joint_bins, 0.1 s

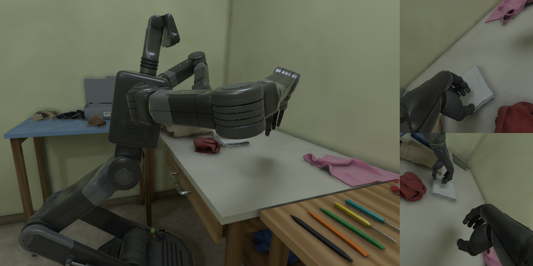R joints 110 58 -87 107 115 -57 -25, 489 -148 942, 5 13 -99, 32 94 14, 37, tips 15 21 124, 21 73 125, 4 73 125, -13 74 122, -28 75 109. L joints 133 33 -116 140 68 -81 120, 392 114 869, 0 0 -100, -98 -19 0, 27, tips 15 -26 124, 21 -68 126, 4 -68 125, -13 -69 122, -28 -71 110. Torso joints 171. Base. Camera 105 -900 1139, 17 95 -26, 99 -17 4

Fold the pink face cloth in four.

128 128 128 128 128 128 128 97 128 128 128 128 128 128 128 128 128 128 128 128 128 128 128 132 130 128 125 135 132 122 72 128 128 128 128 128 128 128 128 128 128 128 128 128 128 128 128 128 128 128
